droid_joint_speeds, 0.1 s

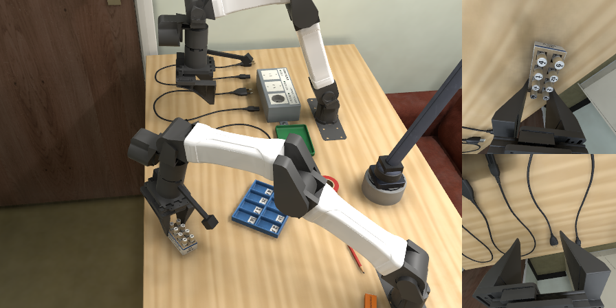R joints 0 21 79 76 89 2, 399 -295 122, 7 2 -100, 4 100 2, 75. L joints 30 62 34 73 94 -31, 519 71 16, 19 -4 -98, 86 48 15, 36. Camera 484 747 869, -10 -73 -68, -99 12 1

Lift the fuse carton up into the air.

[0.00, 0.00, 0.00, 0.00, 0.00, 0.00, 0.08, 0.01, -0.10, 0.16, -0.06, 0.02, -0.01, 0.66]
